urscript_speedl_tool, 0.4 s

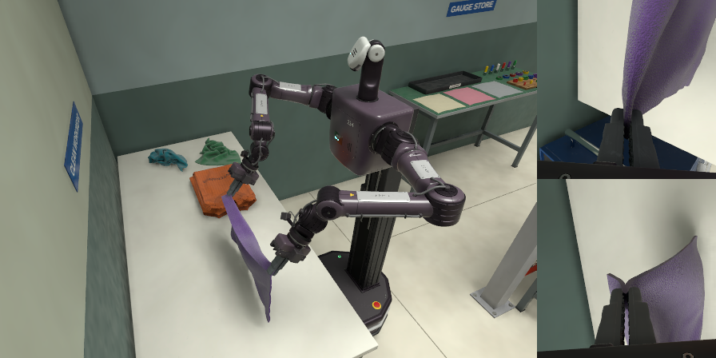R -173 832 1028, -57 79 -24, 73 62 30, 4. L -11 822 639, -57 79 -24, 73 62 30, 5. Base. Camera 1921, -2 60 80, 100 3 0

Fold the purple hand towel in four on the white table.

speedl(in_tool([0.005, -0.021, 0.025, 0.00, 0.00, 0.00]), a=5) # right
rq_move(247) # right
speedl(in_tool([-0.005, -0.022, 0.025, 0.00, 0.00, 0.00]), a=5) # left
rq_move(249) # left
set_base([0.000, 0.000, 0.000])
